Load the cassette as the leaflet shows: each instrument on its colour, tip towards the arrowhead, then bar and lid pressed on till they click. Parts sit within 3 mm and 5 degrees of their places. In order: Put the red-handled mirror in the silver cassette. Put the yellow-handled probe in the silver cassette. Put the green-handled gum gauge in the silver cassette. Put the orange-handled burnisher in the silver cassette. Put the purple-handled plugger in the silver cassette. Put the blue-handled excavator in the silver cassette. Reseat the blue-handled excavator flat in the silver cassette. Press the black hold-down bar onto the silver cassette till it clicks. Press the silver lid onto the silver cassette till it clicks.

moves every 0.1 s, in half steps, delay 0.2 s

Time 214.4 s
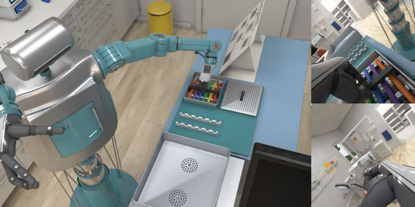C549 R434633333595510471470511405096t515488623i521606624m504606625e345666341 L536797530501600499534500594000t515463624i516440626m507455563e483729537

L500502500t503477491i504524490
Lt501492498i501508498
Lt500501500i500499500
Lt500501500i499498500
Lt500502500i500498500
Lt500502500i500498500
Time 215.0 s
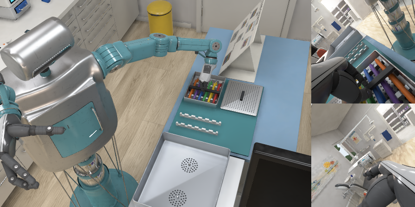C549 R434633333595510471470511405096t515488623i521606624m504606625e345666341 L536797530501600499534500594002t515464624i516439626m507455563e483729537

Lt500504500i499497500
hold
Lt500503500i499499500m500501504
Lt500502500
L500498500m499501508
L500492500t500501500
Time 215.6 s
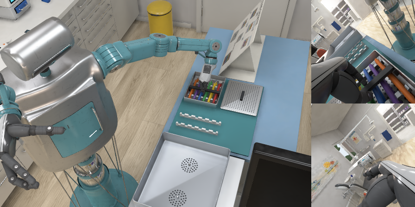C549 R434633333595510471470511405096t515488623i521606624m504606625e345666341 L536798530501600499534500594009t515469624i515435626m507455563e483729537

L500484500
L500482500t500501500i500501499m500499503
L500482500500498500500t500498500i501504499m500500504
L500490500500482500500t500496499i501506498m500500503
L500498500500464500500t501487496i502515496m500500499e467504526
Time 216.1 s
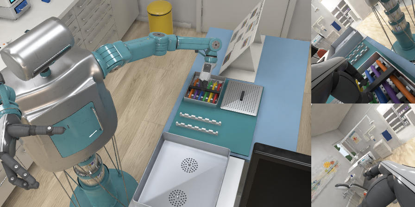C549 R434633333595510471470511405096t515488623i521606624m504606625e345666341 L536795529502600499534500594009t515470624i515435626m506457571e482728538

L500500500498450500500t500499500i499500500m500500501
L500500500498442500500t501491498i501507498m500500499
L500500500498436500500t500506502i499494502m500500502
L500500500498434500500t500498500i500503500m500500499
L500500498498434498500t501490496i502510496m500500497e431512525
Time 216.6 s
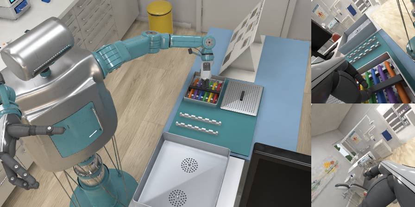C549 R434633333595510471470511405096t515488623i521606624m504606625e345666341 L536794529501600499500501600000t515463623i516443624m506457574e472730544

L500500498498434498500t499503501i499496501m500500501
L500500500498434500500i499493502e436518511
L500500500498434500500m500500502e442526503
L502500498496440498500
L500500498496448498500e460518498
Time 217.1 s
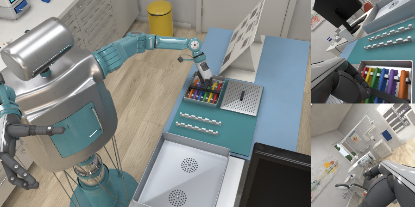C549 R434633333595510471470511405096t515488623i521606624m504606625e345666341 L537794529502600500442501582000t515463623i516443624m506457574e455734550

L500502498498456500500e469526490
L500502498498462500500
L502500500498468500500
L500500500500474500500
L500500498500484500500
